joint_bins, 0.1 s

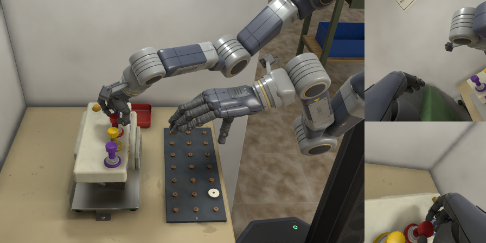R joints -18 60 -23 45 -17 -96 79, 644 -50 989, 0 0 -100, 64 -77 0, 15, tips 17 25 107, 17 68 108, 7 43 67, -10 40 60, -22 40 55. L joints -55 28 60 136 -9 -84 -22, 467 192 1137, 47 0 -88, -88 -1 -47, 96, tips 15 12 123, 21 -106 124, 4 -106 125, -13 -107 122, -28 -104 102. Torso joints 668. Base. Camera 610 818 1661, -13 -78 -62, -99 14 4

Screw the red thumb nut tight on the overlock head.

140 117 125 150 141 144 87 49 128 128 128 128 128 128 128 128 128 128 128 129 128 128 128 128 128 128 128 128 128 128 255 128 128 128 128 128 128 128 128 128 128 128 128 128 128 128 128 128 128 128
